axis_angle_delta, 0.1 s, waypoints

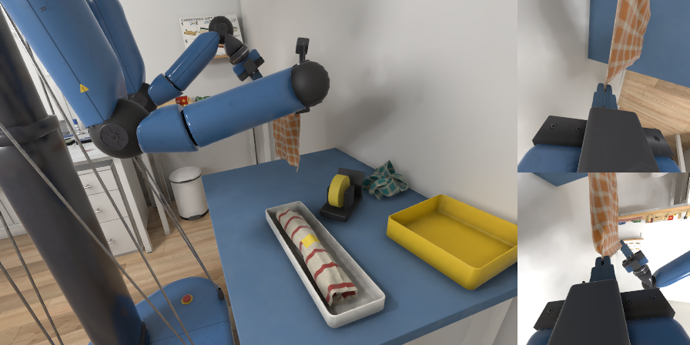R 522 -37 281, 24 94 -24, -97 23 -9, 2. L 512 205 276, 55 -1 -84, -84 2 -55, 2. Base. Camera 275 -688 397, 18 89 -42, 97 -24 -10

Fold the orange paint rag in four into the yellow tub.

right position: -1.1 -0.6 -0.4; rotation: -0.30 -0.79 0.54 6.5; gripper: 0.0
left position: 1.2 0.4 -0.3; rotation: 0.87 0.26 0.42 0.6; gripper: 0.0
base: 0.0 0.1 0.0
